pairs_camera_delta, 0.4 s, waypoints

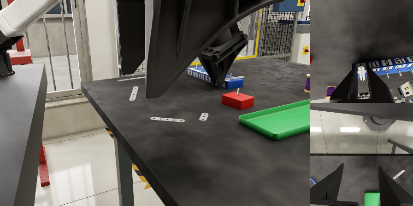R -14 -28 227, 1 94 35, -35 -33 88, 75. L 154 -56 638, 43 72 54, -44 -36 82, 19. Camera 186, -2 -94 -34

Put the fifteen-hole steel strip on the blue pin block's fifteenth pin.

R: position x=+0 y=+0 z=+0 rotation rx=-0.1 ry=+0.0 rz=+0.0 | L: position x=-48 y=-43 z=+7 rotation rx=-0.5 ry=+1.4 rz=-1.7 grip=+7
